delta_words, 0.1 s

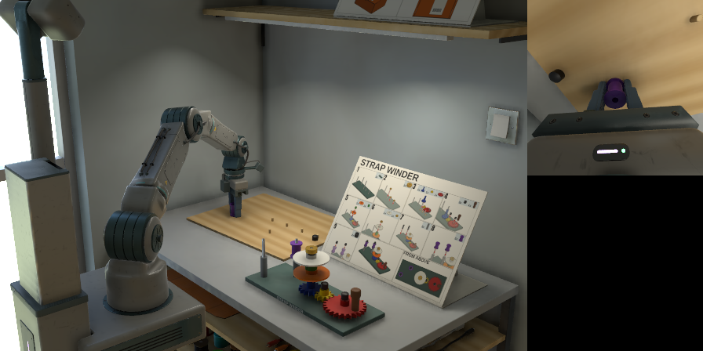R -100 773 2042, 0 100 0, 44 0 -90, 30. Base. Camera 793, 0 30 95, 100 1 0

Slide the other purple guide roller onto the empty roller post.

R right 1 up 9 near 7 tipaway 0 close 5 B500500500
